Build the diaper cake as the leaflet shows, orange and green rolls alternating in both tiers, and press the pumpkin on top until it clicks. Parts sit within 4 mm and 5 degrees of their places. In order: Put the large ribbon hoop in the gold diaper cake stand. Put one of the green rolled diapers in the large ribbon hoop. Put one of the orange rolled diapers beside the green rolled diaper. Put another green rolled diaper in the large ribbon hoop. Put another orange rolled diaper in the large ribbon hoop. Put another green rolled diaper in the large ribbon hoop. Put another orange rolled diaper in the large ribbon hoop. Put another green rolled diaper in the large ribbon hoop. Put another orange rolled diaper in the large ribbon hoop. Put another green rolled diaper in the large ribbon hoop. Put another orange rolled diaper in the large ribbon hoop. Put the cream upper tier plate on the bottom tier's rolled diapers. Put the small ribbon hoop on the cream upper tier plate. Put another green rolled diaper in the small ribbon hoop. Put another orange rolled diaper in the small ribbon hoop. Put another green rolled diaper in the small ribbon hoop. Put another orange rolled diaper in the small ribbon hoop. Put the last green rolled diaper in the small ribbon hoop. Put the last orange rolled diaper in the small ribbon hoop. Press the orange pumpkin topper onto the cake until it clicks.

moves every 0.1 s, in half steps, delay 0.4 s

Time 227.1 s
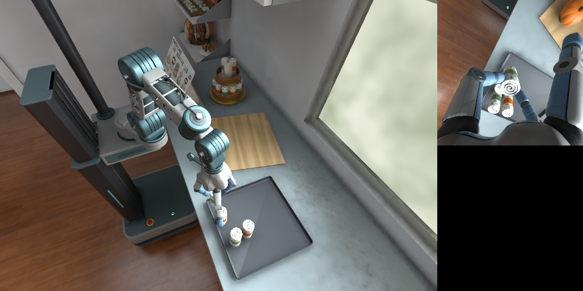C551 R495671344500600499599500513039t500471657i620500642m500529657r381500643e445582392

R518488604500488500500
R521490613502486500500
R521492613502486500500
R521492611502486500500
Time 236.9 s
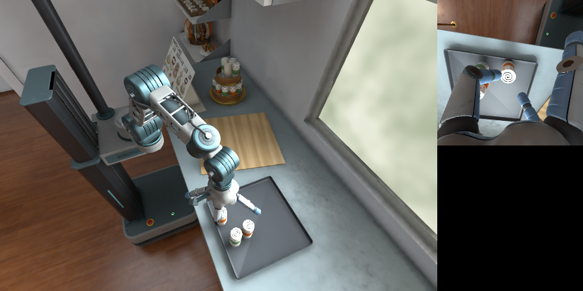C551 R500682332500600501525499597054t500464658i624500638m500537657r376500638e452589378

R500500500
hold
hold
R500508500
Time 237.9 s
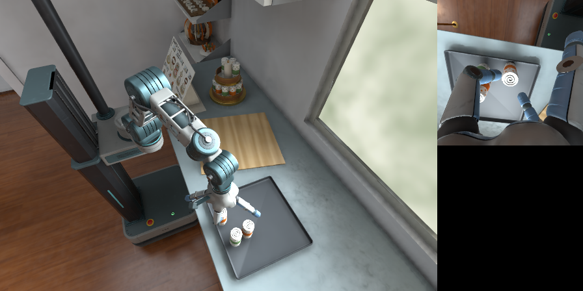C551 R500686332500600500525500597054t500464658i624500638m500537657r376500638e453590376

Rt500505500m500496500
Rt500504500i501500499r499500499
Rt500505500m500496500
Rt500501499m500498499
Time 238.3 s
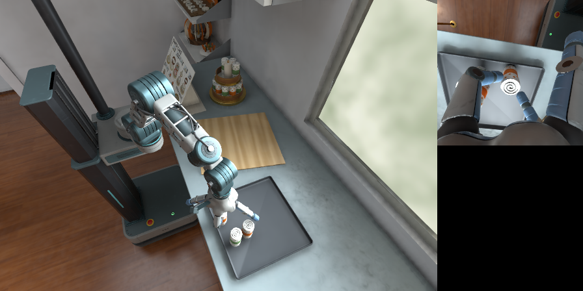C551 R500692331500600500525500597046t500468657i623500639m500533657r377500639e454592375

R500490500i497500503r503500503
R500478500i496500504r505500504
R500452500t500501500r505500504
R500424500i499500501
R500402500r502500502
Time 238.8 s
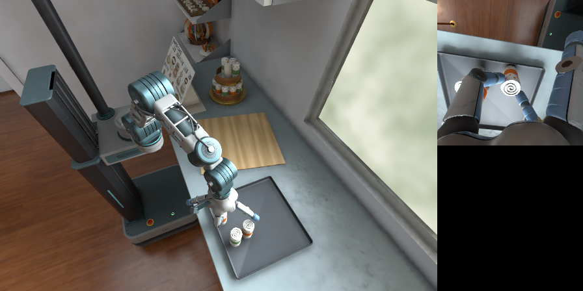C551 R500692331500600500525500597039t500473658i624500638m500530658r376500638e454592375

R500392502
R502404512500496502500
R505426533500492502500
R508452564502484500500
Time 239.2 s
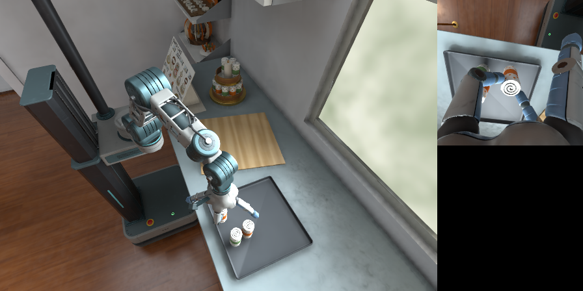C551 R500682331500600500525500597039t500472657i620500641m500530657r381500642e452589377

R510474591502476500500
R510486607500472502500
R511492613500472502500
R511492613502472500500
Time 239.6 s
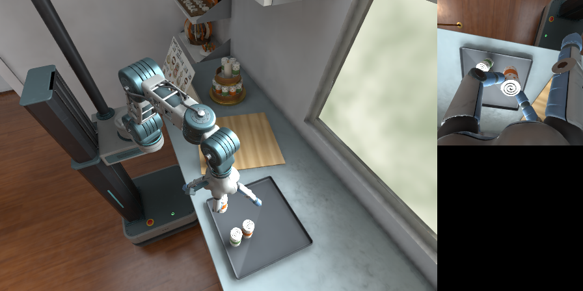C551 R501662336500600499521501598039t500472657i621500641m500530657r382500643e447585385

R511490611502470500500
R511490611502470500500e478492539
R513492613502470500500e478496535
R511492611502472500500
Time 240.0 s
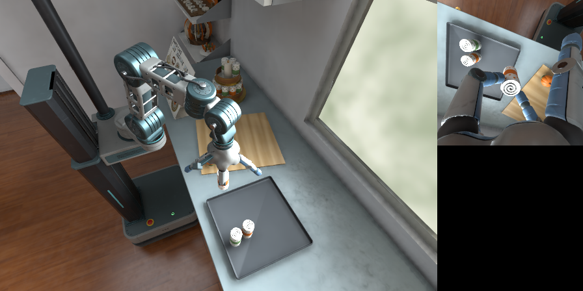C551 R502659355500600499504501600039t500472657i621500641m500530657r382500643e443581395

R511490613502472502500
R511490613502472502500
R511490611500470500500
R511492611500470500500
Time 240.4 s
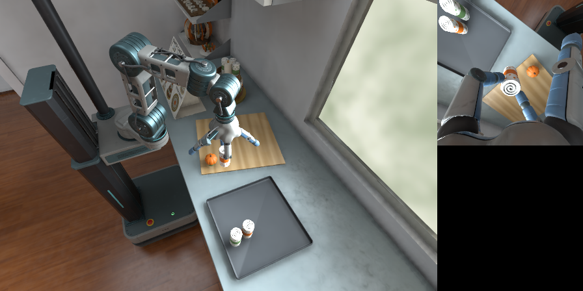C551 R504657382500600500479500598039t500472657i621500641m500530657r382500643e437580407

R511492611502472500500
R513490611502472500500
R511490611502470500500
R511492613502470500500
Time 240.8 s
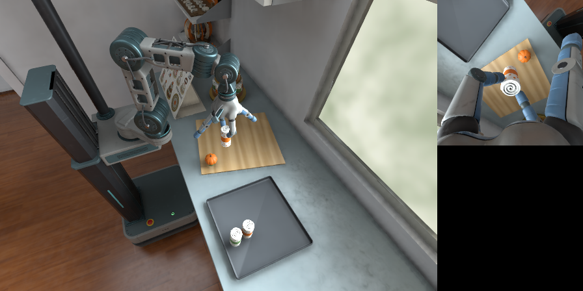C551 R506655406500600499459501591039t500472657i621500641m500530657r382500643e435579413

R511492611502472500500
R511490611500472500500
R511492611500470500500
R511492613502470500500
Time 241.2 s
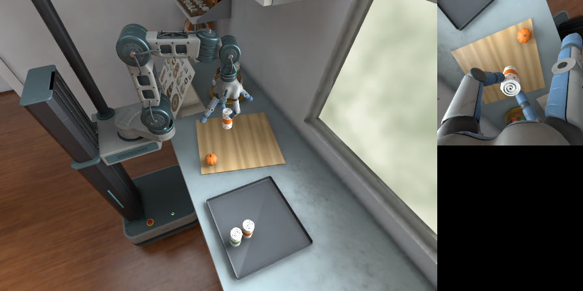C551 R508653427500600500443500582039t500472657i621500641m500530657r382500643e437579418

R511492611502472500500
R511490611500472500500
R511490611500472500500
R511492611502470498500
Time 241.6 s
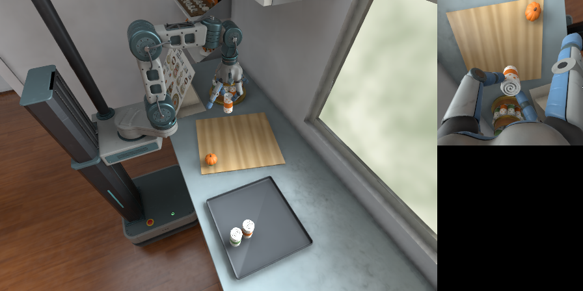C551 R510651450500600499427500568039t500472657i621500641m500530657r382500643e443580426

R511492611502470498500
R511492611502472498500
R511492613500472500500
R511492609500472500500
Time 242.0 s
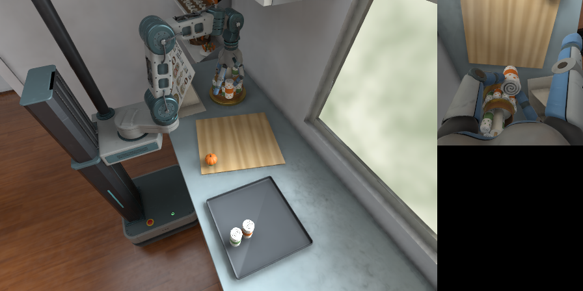C551 R512649474499600499414500551039t500472657i621500641m500530657r382500643e451581438

R510492605502472498500
R509494586502478498500
R507494558500486500500
R505498531500492500500e515518523
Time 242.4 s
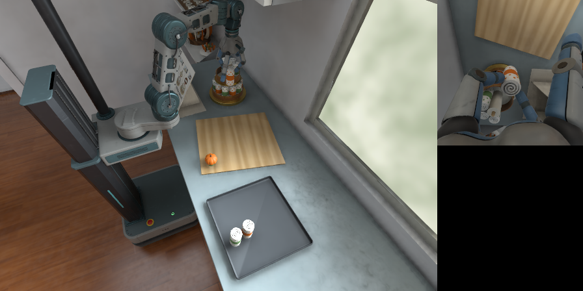C551 R514647498499600499405500532039t500472657i621500641m500530657r382500643e459584453

R502500512e508508503
Re501502496
hold
hold
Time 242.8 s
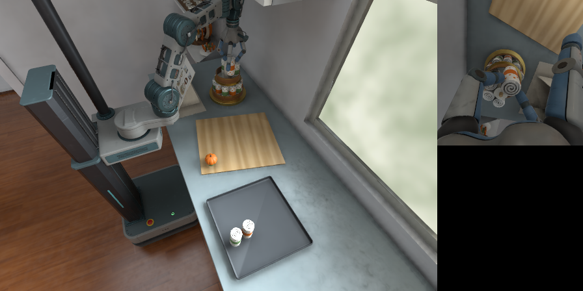C551 R516646516499600499401499516039t500472657i621500641m500530657r382500643e465590467

hold
hold
R501508508
R503518517
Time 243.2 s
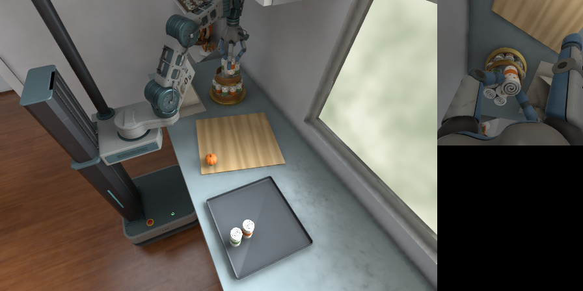C551 R516646518500600500401500515039t500472657i621500641m500530657r382500643e466591468

R505532519
R504544515e496500512
R501552506e493496505
R499554504
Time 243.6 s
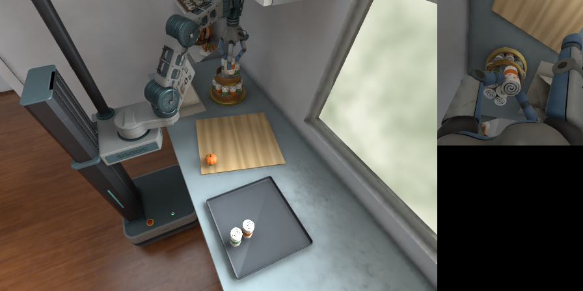C551 R516646518500600500401500515039t500472657i621500641m500530657r382500643e466591468

R500542500
R500526498m500499500
R500512500t500501500
Rt500499500m500501500
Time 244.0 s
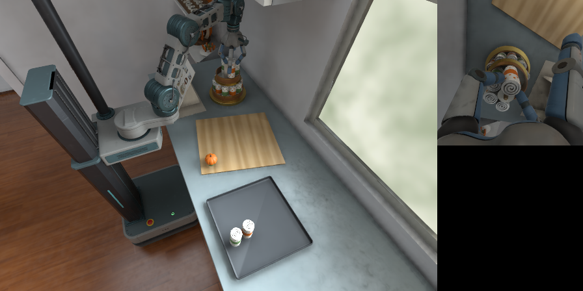C551 R517655521499600500401499515039t500472657i621500641m500530657r382500643e466592471

Rt500497500m500502500
hold
Rt500497500r499500499
Ri502500498r497500497
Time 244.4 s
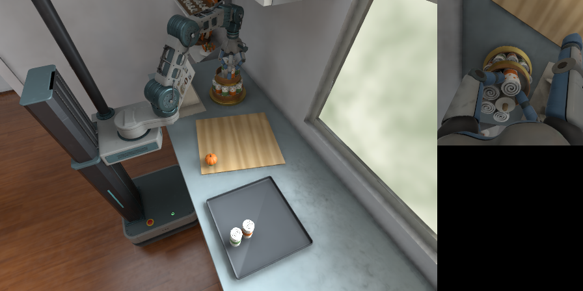C551 R517662521500600500401500515040t500472658i621500641m500530657r382500643e466592470

Rr496500496
Ri503500498r496500496
Rr497500497
Rr498500498
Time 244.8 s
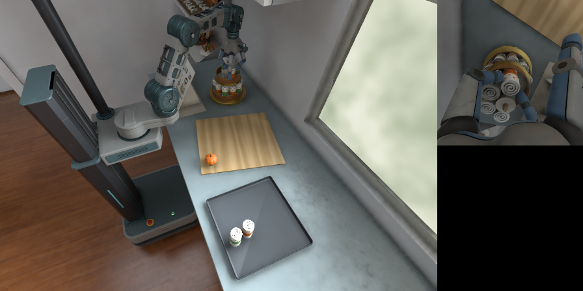C551 R517662521500600500401500515045t500468657i621500641m500532657r381500643e466592470

Ri501500499
R500492500
R500478500r500500501
R498466488t500496500m500504500
R497460469500504500500r499500500
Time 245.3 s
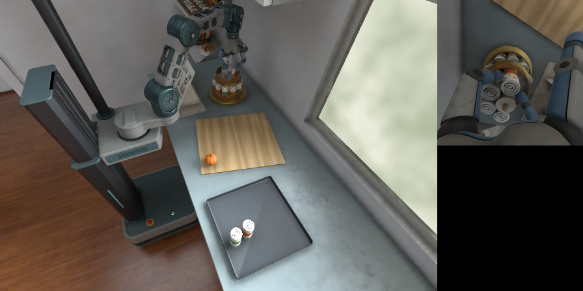C551 R517662521500600500401500515045t500468658i623500639m500532657r377500638e466592470

R497470441500512500500
R498494413500516500500
R498510394500518500500
R497514388500520500500
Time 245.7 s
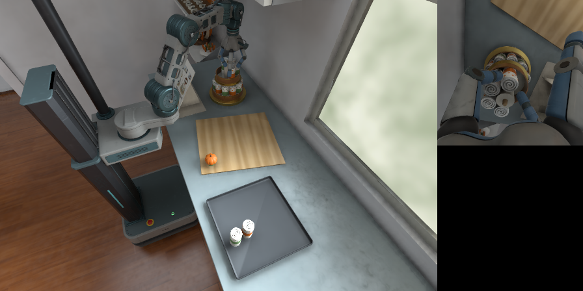C551 R517657520500600500401500515049t500466658i624500638m500534657r376500638e466592470

R495514390500520500500
R495514388500520502500
R497514388500520502500
R497516388500522500500
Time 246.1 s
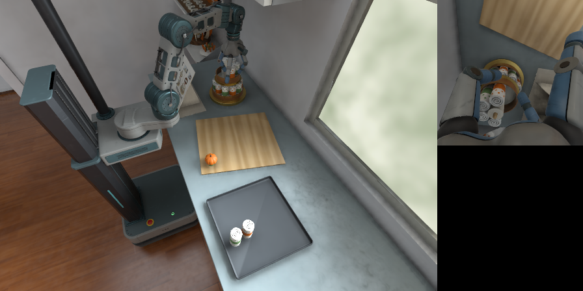C551 R517656501500600500404500527053t500464658i624500638m500536657r376500638e462586457

R497516388500522500500
R495514388498520502500
R497514388498520502500
R497514388500520500500
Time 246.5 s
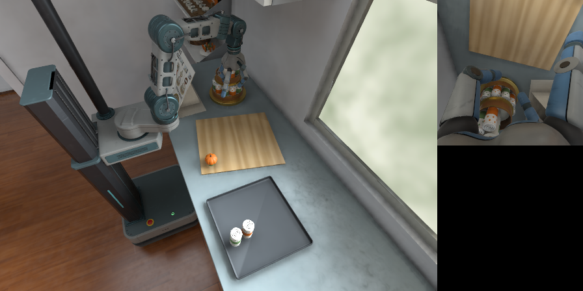C551 R516660475500600501410500543053t500464658i624500638m500536657r376500638e454581438

R495514388500520500500
R495516388498520500500
R497516388498520500500
R497514388500520500500
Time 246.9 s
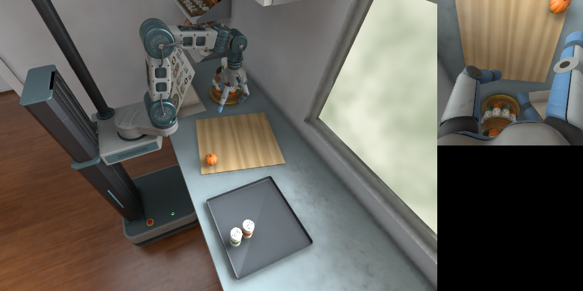C551 R516662454500600500416500555053t500464658i624500638m500536657r376500638e451580430

R495514388500522500500
R495516390498520500500
R497516390498520500500
R497514388500520502500
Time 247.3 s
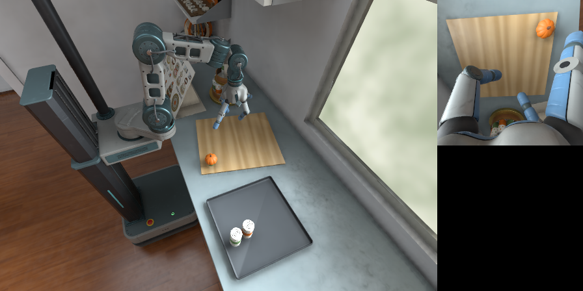C551 R515666430500600500425500566053t500464658i624500638m500536657r376500638e447580420

R495514388500520500500
R495516388498520500500
R495516388498522500500
R497514388498522500500
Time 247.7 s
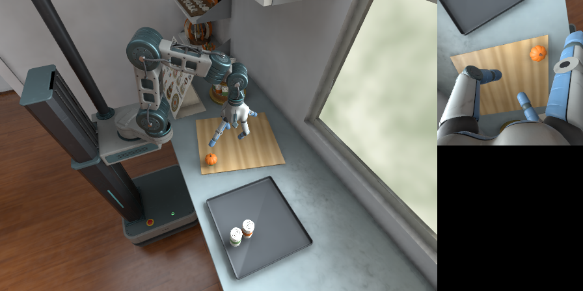C551 R515669406500600500436500577053t500464658i624500638m500536657r376500638e446580412

R497514388500520500500
R497516390500520500500
R497516390498520500500
R497516388498520498500
